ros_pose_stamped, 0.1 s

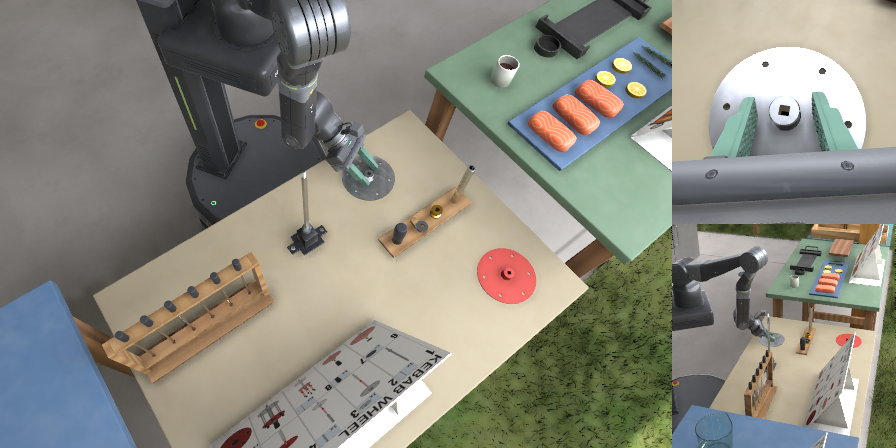R 465 -173 20, 72 -4 -69, -6 -100 0, 46. Base. Camera 587 -812 1000, -13 43 -89, 93 36 3
pose: {position: {x: 0.4650, y: -0.1729, z: 0.0205}, orientation: {x: 0.920, y: -0.027, z: 0.391, w: 0.012}}
gripper: {position: 0.0463}
base: {forward: 0.0000, left: 0.0000, turn_left: 0.000}

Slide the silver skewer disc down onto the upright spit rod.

pose: {position: {x: 0.4649, y: -0.1727, z: 0.0205}, orientation: {x: 0.920, y: -0.028, z: 0.391, w: 0.012}}
gripper: {position: 0.0063}
base: {forward: -0.0001, left: -0.0002, turn_left: 0.000}
